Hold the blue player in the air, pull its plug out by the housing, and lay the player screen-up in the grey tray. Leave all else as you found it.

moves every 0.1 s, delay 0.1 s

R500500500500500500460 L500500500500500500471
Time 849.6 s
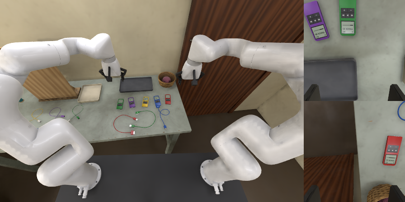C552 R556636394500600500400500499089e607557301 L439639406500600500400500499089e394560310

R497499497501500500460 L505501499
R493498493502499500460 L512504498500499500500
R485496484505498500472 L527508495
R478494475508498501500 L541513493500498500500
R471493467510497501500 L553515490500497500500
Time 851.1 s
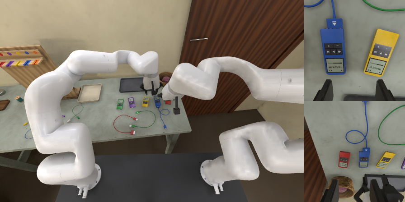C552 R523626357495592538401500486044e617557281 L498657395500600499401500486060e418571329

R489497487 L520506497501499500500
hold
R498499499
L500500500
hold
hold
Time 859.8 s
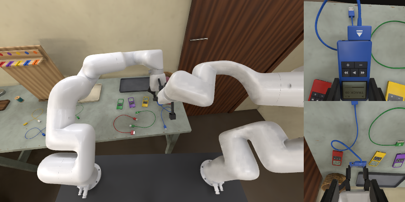C552 R516627353493590544401500484044e617556281 L511652377507588452401500484039e427585337

R488534515501500500500e467486505
R491531513e470488503
R496523510e478492501
R499514507
R500508504
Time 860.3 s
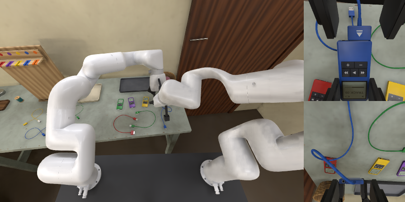C552 R512640358494590544401501485044e603551284 L511652377507588452401500484039e427585337

hold
hold
R500500500
R500500500500500501460
R500500500500500500460
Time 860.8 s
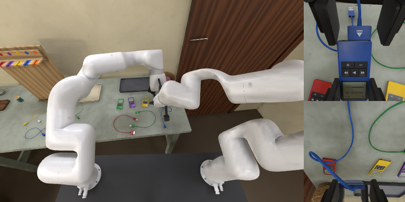C552 R512642359494589544401501484044e601550284 L511652377508588452401500484039e427585337

R500500500500500500460
hold
hold
hold
R501499498
R501497496
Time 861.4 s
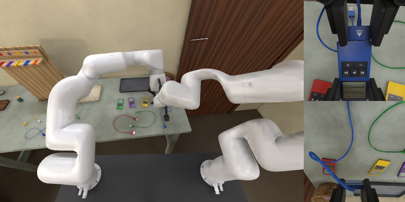C552 R512642359493589544401500484025e601550284 L511652377508588452401500484039e427585337

R501495492
R501493488
R501492485
R501491485
R502495490
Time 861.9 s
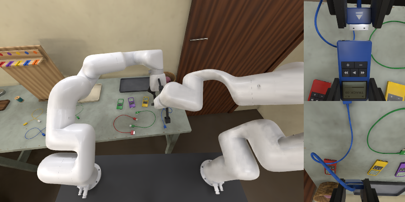C552 R513640355493589545401500484025e606552283 L510652377507588452401500484039e427585337

R501497493
hold
hold
R500499500
hold
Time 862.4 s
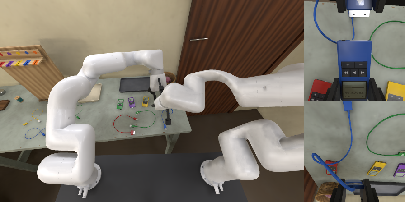C552 R513638352493589544401500484025e609553283 L511652377507588452401500484039e427585337

hold
L496501507502501500500
L490502515504501500500
R500501501 L480503530508501501500
R499503503 L472504542511501502500
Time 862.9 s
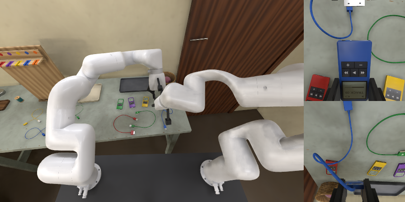C552 R513638352493589544401500484025e609553283 L508652381507589455401500485039e427585337

R499509508 L467504550513502502500
R498516513e480492501 L465506552514502502500
R498524519 L464506554515502502500
R496527523 L465505554515502502500
R496529526 L466505554515502502500
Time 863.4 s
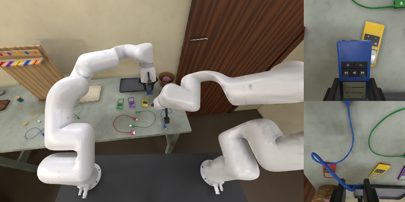C552 R512645358494590544401501485025e602550284 L492655405503597476401500488039e424585338

R496530525500500501500 L466506553515502502500e491507505
R496530525 L468508550514502502500
R496530524 L472510544512502501500
R496526521 L483516531508501501500
R498523516 L492521520505501500500
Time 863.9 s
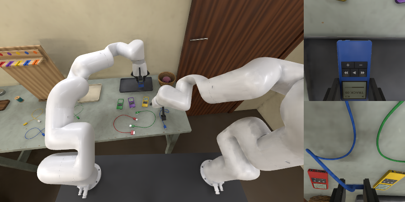C552 R510659370494590543401501485025e578547286 L477658429500600497400500492039e421589340

R499519509 L500524510
R500517505 L502522506
R500512501 L502516503
R500507500 L501509502
R501502500500500500500 L501503501
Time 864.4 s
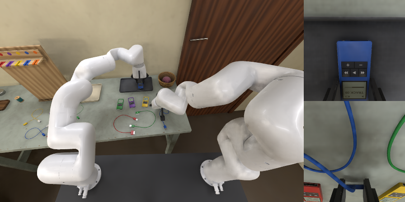C552 R510667373493590544401500485025e561550286 L477668433500600499400500492039e422595342

hold
R500500500
hold
hold
R500500500500500500519 L500500500500500500521
hold
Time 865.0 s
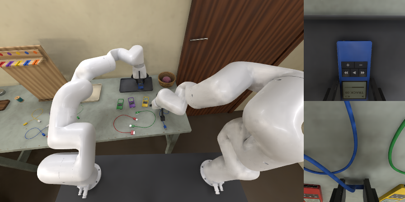C552 R510667373493590544401500485025e560550286 L477668433500600500400500492039e422595342

hold
hold
hold
hold
R500493499 L500493500
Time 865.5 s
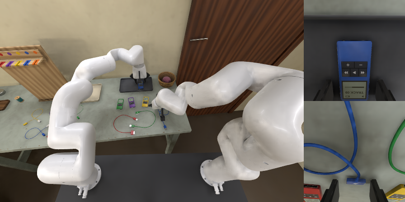C552 R510667373493590544401500485044e560550286 L477668433500600500400500492060e422595342

R500482497 L500481500
R500466495 L499464498
R501452492e572494505 L498452492
R502443492500500500540 L495447486500500500529
R502442492500500499540 L494446482
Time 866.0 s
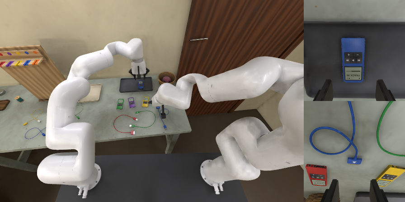C552 R510654371493590544401500484044e577547286 L476654432501600500400501492060e422590340

R501454494499500499540 L493457484
R500473496499501499532 L496474489
R500489498 L498491495
hold
hold
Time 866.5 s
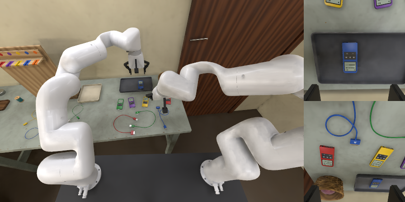C552 R511639368493590544401500485089e597549287 L474640426500600500400500493089e419580335

hold
hold
L500500500
hold
hold
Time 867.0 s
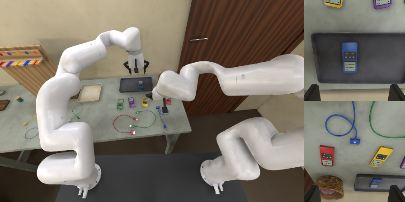C552 R511638369494590544401500485089e597549287 L474640426500600500400500492089e419580335

hold
hold
hold
hold
hold
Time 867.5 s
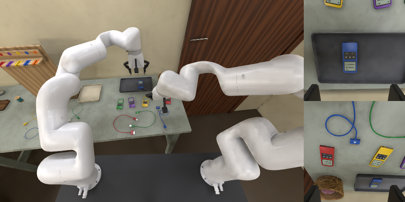C552 R511638369494590544401500485089e597549287 L474640426500600500400500492089e419580335

done
